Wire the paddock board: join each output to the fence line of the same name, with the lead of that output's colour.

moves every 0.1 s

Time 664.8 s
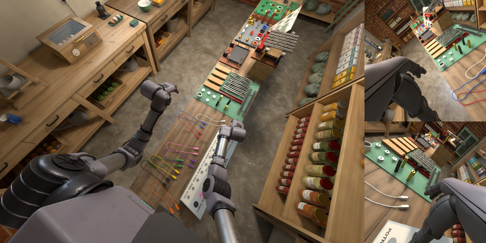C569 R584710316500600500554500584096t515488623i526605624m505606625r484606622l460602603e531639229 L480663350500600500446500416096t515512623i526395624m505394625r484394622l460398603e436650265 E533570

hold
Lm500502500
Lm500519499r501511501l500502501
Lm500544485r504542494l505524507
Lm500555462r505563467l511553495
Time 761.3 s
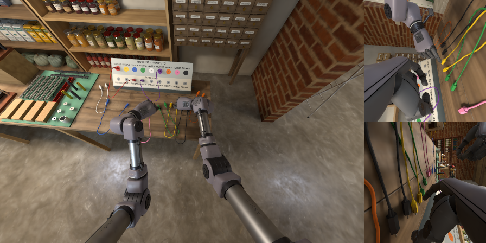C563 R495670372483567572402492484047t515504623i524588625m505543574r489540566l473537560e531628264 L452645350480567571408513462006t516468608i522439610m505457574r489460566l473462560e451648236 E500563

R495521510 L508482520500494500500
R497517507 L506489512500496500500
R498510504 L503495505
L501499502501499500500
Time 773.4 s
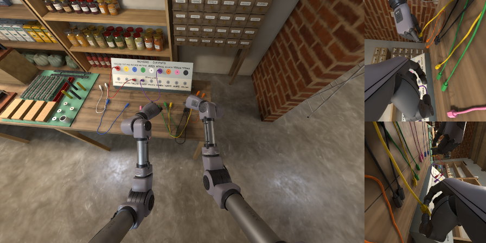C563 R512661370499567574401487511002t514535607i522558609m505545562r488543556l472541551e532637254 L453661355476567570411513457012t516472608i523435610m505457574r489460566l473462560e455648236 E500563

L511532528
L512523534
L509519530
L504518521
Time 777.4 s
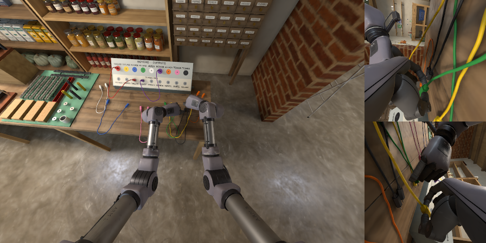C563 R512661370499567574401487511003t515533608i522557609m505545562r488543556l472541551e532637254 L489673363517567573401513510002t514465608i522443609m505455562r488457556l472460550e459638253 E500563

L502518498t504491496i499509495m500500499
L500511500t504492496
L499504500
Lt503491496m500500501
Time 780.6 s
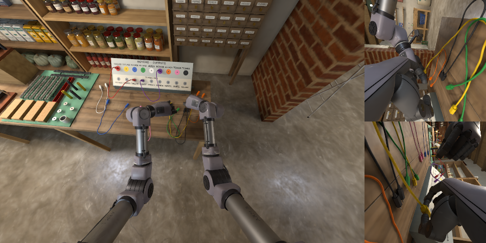C563 R512661370499567574401487511003t515533608i522557609m505545562r488543556l472541551e532637254 L478653353518567572402514512013t515473608i523434609m505456574r489460566l473462559e453643247 E500563

L495493496
L498497499
hold
hold
hold
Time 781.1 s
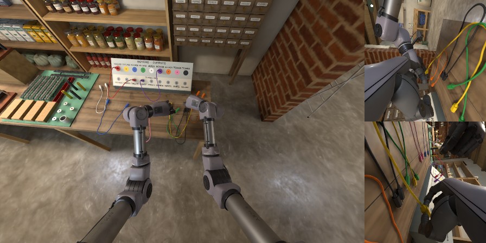C563 R512661370499567574401487511003t515533608i522557609m505545562r488543556l472541551e532637254 L476652352518567572402514512013t515473608i523434609m505456574r489460566l473462559e452644246 E500563

R510500500 L501502503t500502500i500498500
R518500500 L503504505500499500500t500505500i500495500
R514500500 L505506507500498501500t500509500i501492500
R505500500 L505508508500498501500t500511501i501490501
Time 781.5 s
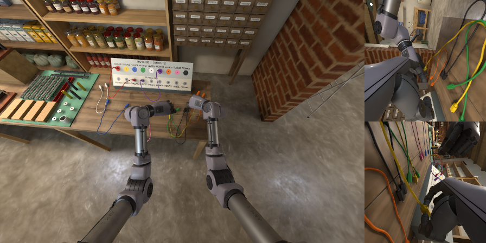C563 R517661370499567574401487511003t515533608i522557609m505545562r488543556l472541551e535638254 L477653353517567572401513511020t515478608i523429610m505456574r489460566l473462559e453643247 E500563

L504510511500498501500t500511506i501489506
L505511513500497501500t500511510i501489510
L507512515500496501500t500511513i500492512
L508513515500496501500i500494509
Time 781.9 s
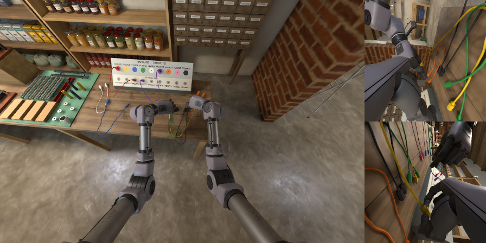C563 R517661370499567574401487511003t515533608i522557609m505545562r488543556l472541551e536638254 L480658359513567573401512506042t515492619i524415620m505456574r489460566l473462559e456641250 E500563

L507514515501496502500i500497504
L507514515501496502500
L507514515500496501500
L507513515500496501500
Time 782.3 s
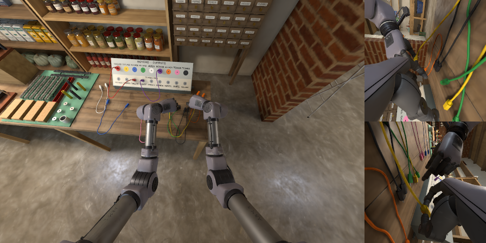C563 R517661370500567574401487511003t515533608i522557609m505545562r488543556l472541551e536638254 L482664366507567574401510501047t515496624i524412624m505456574r489460566l473462559e459638253 E500563

L506513514501496502500
L505513512
L504511509500498501500
L502510506
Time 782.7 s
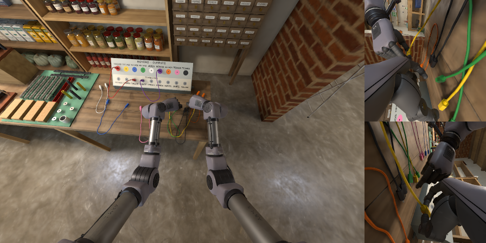C563 R517661370499567574401487511003t515533608i522557609m505545562r488543556l472541551e536638254 L484669371503567574400508497047t515496623i524412624m505456574r489460566l473462559e460635257 E500563

L501509504
L500508503
L500507503
L500507503
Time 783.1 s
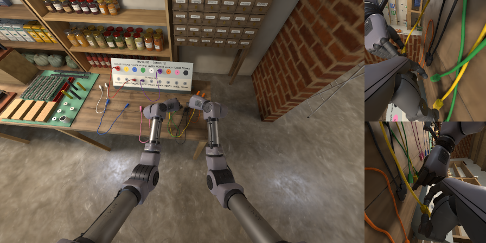C563 R517661370499567574402487511003t515533608i522557609m505545562r488543556l472541551e536638254 L485673373502567574400508496047t515496623i524412624m505456574r489460566l473462559e460634258 E500563

L500507503
L499507502
L496505501
L492502501
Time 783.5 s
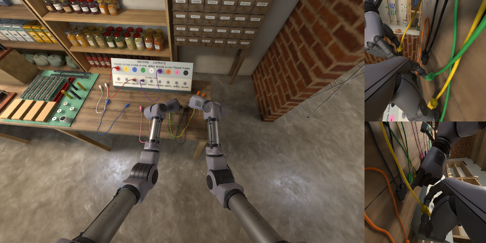C563 R517661370499567574401487511003t515533608i522557609m505545562r488543556l472541551e536638254 L484676373502567574400508496047t515496623i524412624m505456574r489460566l473462559e459634259 E500563

L490500501500499500500
L489500500
L489501500500499500500
L489501500
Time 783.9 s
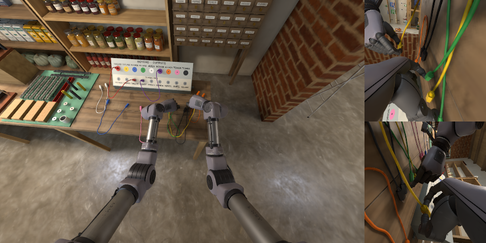C563 R517661370499567574401487511003t515533608i522557609m505545562r488543556l472541551e536638254 L480676374501567574400508495047t515496623i524412624m505456574r489460566l473462559e456635259 E500563

L492501500
hold
hold
hold
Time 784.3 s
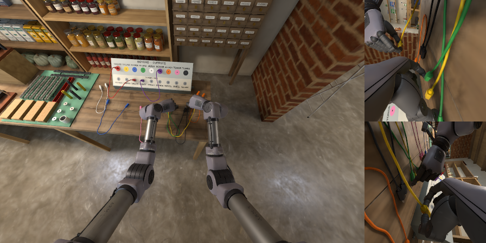C563 R517661370499567574401487511003t515533608i522557609m505545562r488543556l472541551e536638254 L478676374501567574400508495047t515496623i524411624m505456574r489460566l473462559e455635259 E500563

L501492500497499500500
L501484499494498500500
L495484494495496500500
L487491488497495500500
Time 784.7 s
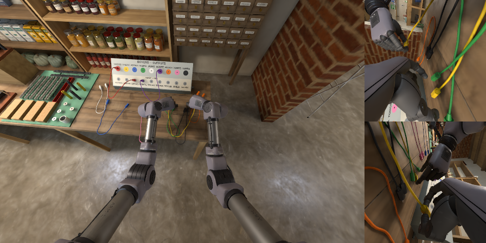C563 R517661370499567574401487511003t515533608i522557609m505545562r488543556l472541551e536638254 L476671372498572570401507490047t515496623i524412624m505456574r489460566l473462559e456635259 E500563

L483498482499495500500
L482501482500496500500
L485504485500497500500
L488506489500497500500
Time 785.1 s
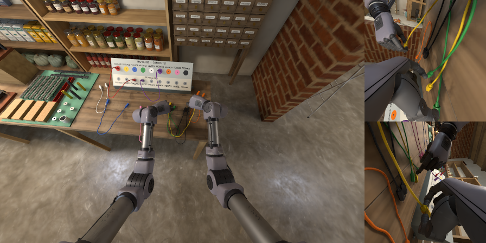C563 R517661370499567574401487511003t515533608i522557609m505545562r488543556l472541551e536638254 L469672365494572569401507485047t515496623i524412624m505456574r489460566l473462559e454641251 E500563

L494510494
L498512497
L502509499
L506504499
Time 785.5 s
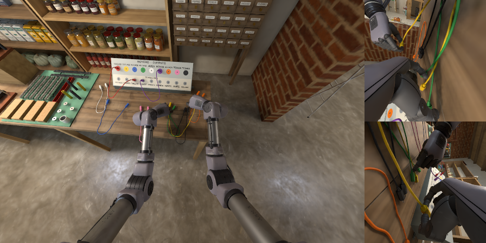C563 R517661370499567574401487511003t515533608i522557609m505545562r488543556l472541551e536638254 L468676363494572569402507483047t515496623i524412624m505456574r489460566l473462559e454642249 E500563

L510502499
L512501499500501500500
L513500498500502500500
L513500498
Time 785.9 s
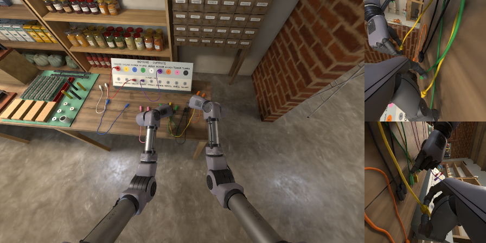C563 R517661370499567574401487511003t515533608i522557609m505545562r488543556l472541551e536638254 L473676363495572569401507485047t515496623i524412624m505456574r489460566l473462559e457642248 E500563

L513500498500502500500
L512500499
L507500500
L503500500
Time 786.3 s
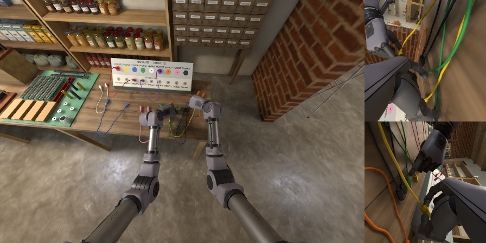C563 R517661370499567574401487511003t515533608i522557609m505545562r488543556l472541551e536638254 L478676362496572569401507487047t515496623i524412624m505456574r489460566l473462559e460641248 E500563

hold
hold
hold
L498496500500501500500t500496495i500503495
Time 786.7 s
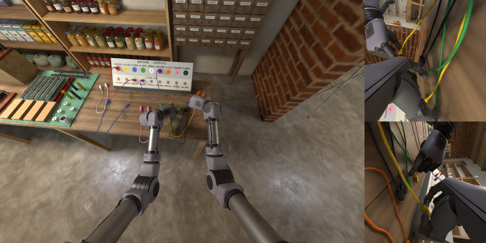C563 R517661370499567574401487511003t515533608i522557609m505545562r488543556l472541551e536638254 L478676362496572569401507487047t515496623i524412624m505456574r489460566l473462559e460641248 E500563

L496491501500502500500t501493490i500507490
L495488502500502500500t500490487i499509487
L496489502500502500500t500490490i499509491
Rt501508498 L497492505500503499500t500490494i499509495
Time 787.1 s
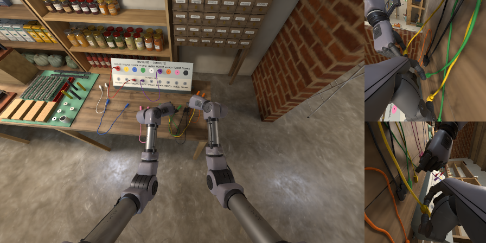C563 R517661370499567574401487511003t515533608i522557609m505545562r488543556l472541551e536638254 L476671363498572570401507490028t515483610i524424611m505456574r489460566l473462559e458641249 E500563

L498495508501503498500t500490498i499510499
L499498511502504498500i499506499
L500501511502504499500i500505500
L501503511502504499500t500499500i500503500
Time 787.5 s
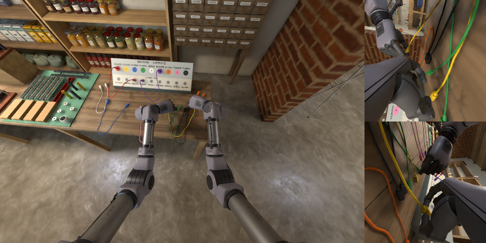C563 R517661370499567574401487511002t514534608i522557609m505545562r488543556l472541551e536638254 L476671368504570571401510496016t515475609i523433610m505456574r489460566l473462559e455639254 E500563

L502502511502504498500
L501502511502504498500t500499500
L500502512502503498500t500499499i500504499
L500502511502503498500t501490496i499511495m500500497r500500498l500500498
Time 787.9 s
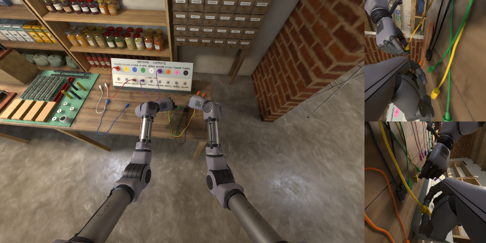C563 R517661370499567574402487511002t514534608i522557609m505545562r488543556l472541551e536638254 L477672373510568573401513501012t516474608i522436609m505456574r489460566l473462559e452635260 E500563

L501501508501503499500t500499500i500499500m500501500r500500501l500501500
L501500505r500500501l500500501
Lm500500501r500500501l500500501
L500500500i500498501
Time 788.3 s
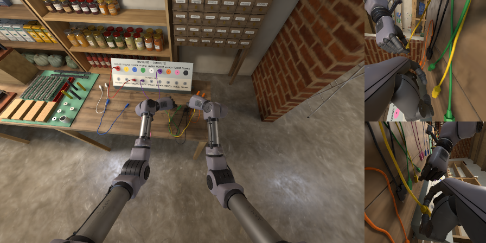C563 R517661370499567574401487511002t514534608i522557609m505545562r488543556l472541551e536638254 L477672374511567573401513503013t515473609i523434610m505457574r489460566l473462560e450633263 E500563

hold
L500501499
L501504499501497499500
L503507499501494499500
L503510501
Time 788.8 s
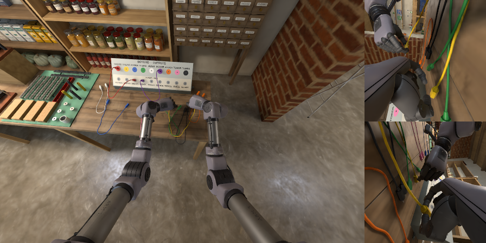C563 R517661370499567574402487511002t514534608i522557609m505545562r488543556l472541551e536638254 L477673374509567574401514499013t515473609i523434610m505456574r489460566l473462559e452634261 E500563

L502512504500498500500
L500511507
L500511506
L500507503
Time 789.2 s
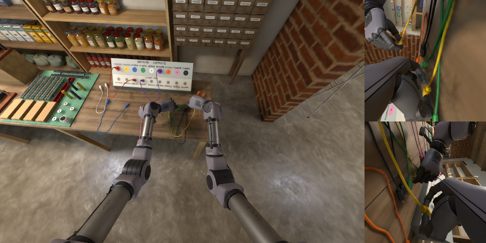C563 R517661370499567574401487511002t514534608i522557609m505545562r488543556l472541551e536638254 L478678376508567574401514498013t515473609i523434610m505456574r489460566l473462559e451632263 E500563

hold
hold
L498501499500501500500t500497500i500502500
L496501498500502500500t500494500i499505500
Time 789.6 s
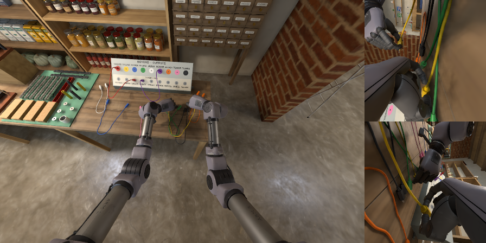C563 R517661370499567574401487511002t514534608i522557609m505545562r488543556l472541551e536638254 L477679377508566574401514498011t515472608i523435610m505456574r489460566l473462559e451632264 E500563

hold
Rt503508497i499492495 Li499505500
Li499505500
Lt500501500
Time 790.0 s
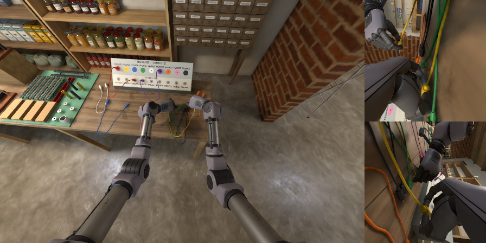C563 R517661370499567574401487511002t514534608i522557609m505545562r488543556l472541551e536638254 L477679376509566574401514499005t515468609i522440610m505456574r489460566l473462559e450632264 E500563

R500500500 L499502499t501496497i500506497m500500499r500500499l500500499
L499501498t502487493i499512492m500500497r500500497l500500497
L498494495t503481490i499516489
L497487492t503484492i499514491m500500497r500500497l500500497
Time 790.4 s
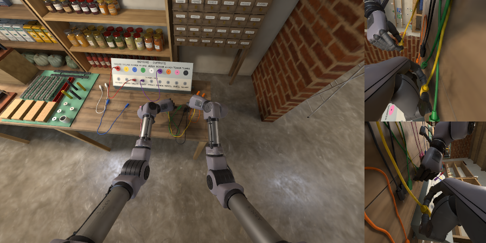C563 R517661370499567574401487511002t514534608i522557609m505545562r488543556l472541551e536638254 L476677375509567574401514499001t514466607i522442608m505456571r489460563l473462557e450633263 E500563

L492485489500497500500t503488495i499512494m500500497r500500497l500500498
L485486488500494500500t503493498i500508497m500500497l500500498
L478491486500491500500t503492497i499509496m500500497r500500497l500500498
L474496487500490500500t503490495i499510494m500500497l500499498
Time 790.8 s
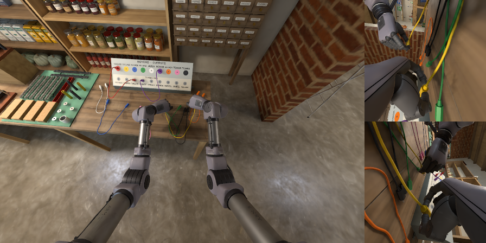C563 R517661370499567574401487511002t514534608i522557609m505545562r488543556l472541551e536638254 L469672369502567574402514489001t515466608i522443609m505456567r489460560l473462554e450639254 E500563

L473496487500490500500t503487494i499512493m500500497r500499497l500499498
R500499499 L473494486500491500500t503488494i499511493m500500497r500499497l500499498
R498495495500497500500 L475492485500493500500t502493497i499508496m500500497l500499498
R496490489500495500500 L476489485500495500500m500499498r500499498
